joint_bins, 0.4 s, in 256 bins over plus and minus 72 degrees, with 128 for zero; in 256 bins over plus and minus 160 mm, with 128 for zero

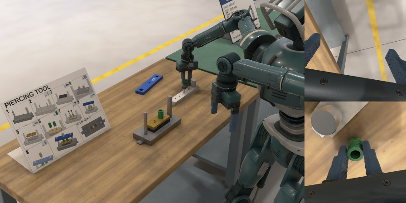R joints 76 117 -107 96 -87 60 -113, 162 -636 31, 1 -1 -100, 100 0 1, 25. L joints 126 34 -107 107 -60 86 -113, 400 116 299, 0 0 -100, 0 100 0, 110. Torso joints 467. Base. Camera 1055 1103 1052, -32 -80 -51, -93 37 0

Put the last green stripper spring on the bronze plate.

127 129 131 129 128 130 128 0 128 128 128 128 128 128 128 255 128 128 128 128
